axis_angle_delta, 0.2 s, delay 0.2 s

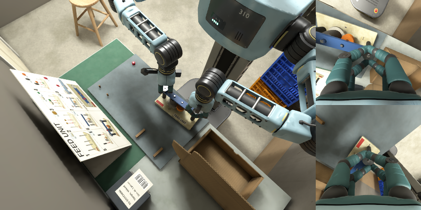R 377 -43 124, 0 0 -100, -70 -72 0, 0, tips 19 -8 131, 19 0 127, -19 11 131, -19 -1 127. L 360 115 123, 0 0 -100, -39 92 0, 0, tips 20 2 129, 19 -4 131, -19 -4 130, -19 6 130. Base. Camera 673 217 847, -28 -28 -92, -73 69 1

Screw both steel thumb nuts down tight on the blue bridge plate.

right position: -0.1 0.0 0.6; rotation: -0.10 -0.09 -0.99 1.3; gripper: 1.2; thumb: 0.0 -1.2 0.1; index: 0.0 1.4 0.1; middle: 0.0 0.7 0.0; ring: 0.0 -1.2 0.2
left position: -0.1 0.0 0.7; rotation: 0.15 -0.98 0.11 0.1; gripper: 2.1; thumb: -0.1 1.6 0.2; index: 0.0 -1.4 0.0; middle: 0.0 -1.5 0.1; ring: 0.0 1.2 0.1
